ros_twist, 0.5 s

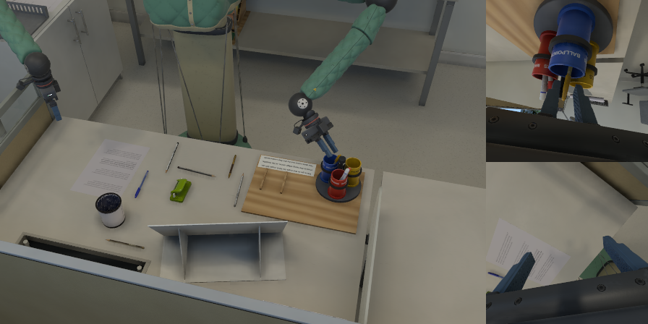R 563 -423 221, 0 0 -100, -78 -63 0, 110. L 573 651 150, 45 63 -63, -81 58 0, 22. Base. Camera 1947 601 1519, -67 -14 -72, -17 98 -3

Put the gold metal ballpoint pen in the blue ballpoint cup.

right_twist: {linear: {x: 0.000, y: -0.001, z: 0.000}, angular: {x: 0.00, y: 0.00, z: 0.00}}
right_gripper: {position: 0.110}
left_twist: {linear: {x: -0.040, y: -0.103, z: 0.036}, angular: {x: -0.30, y: -0.28, z: 0.20}}
left_gripper: {position: 0.030}
cmd_vel: {linear: {x: 0.000, y: 0.000}, angular: {z: 0.000}}
